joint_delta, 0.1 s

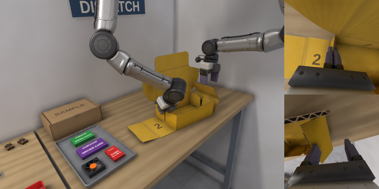R joints -15 27 -45 111 8 -82 11, 186 -147 1003, 0 0 -100, 61 -79 0, 69. L joints -16 15 -80 77 -45 -86 -45, 33 96 914, 49 38 -79, 61 -79 0, 2. Torso joints 734. Base. Camera -725 72 1321, 91 14 -39, 12 -99 -6

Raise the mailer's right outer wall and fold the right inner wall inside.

R488474479487463503516524 L501498499492496500501498 B500500500
